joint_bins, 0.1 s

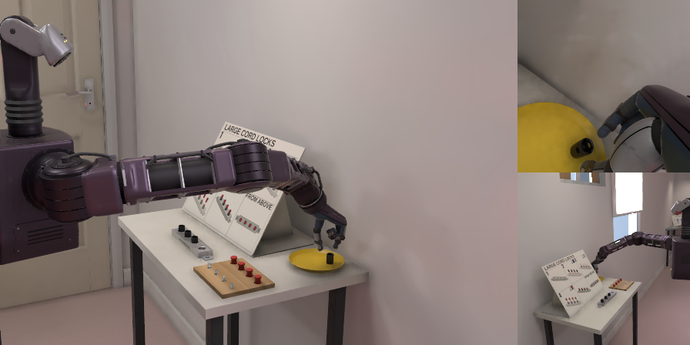R joints 98 27 -120 63 74 -50 66, 680 -192 53, -1 0 -100, 96 -29 -1, 16, tips 13 20 105, 13 60 106, 6 36 62, -8 34 55, -18 33 50. Torso joints 577. Base. Camera -299 -1129 583, 61 75 -25, 78 -63 2

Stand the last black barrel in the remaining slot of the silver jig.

127 127 128 126 128 128 127 52 128 128 128 128 128 128 128 128 128 128 128 128 128 128 128 128 128 128 128
